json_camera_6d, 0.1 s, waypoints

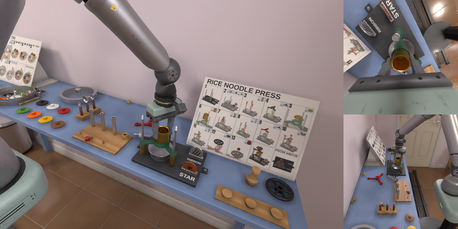R -33 64 612, -9 85 52, -79 25 -55, 50. Base. Camera 490, 9 -85 -51
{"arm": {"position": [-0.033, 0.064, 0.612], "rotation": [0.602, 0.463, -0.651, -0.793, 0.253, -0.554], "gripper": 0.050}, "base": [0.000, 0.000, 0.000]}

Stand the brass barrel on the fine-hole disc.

{"arm": {"position": [-0.033, 0.064, 0.612], "rotation": [0.596, 0.458, -0.659, -0.797, 0.241, -0.553], "gripper": 0.063}, "base": [0.000, 0.000, 0.000]}
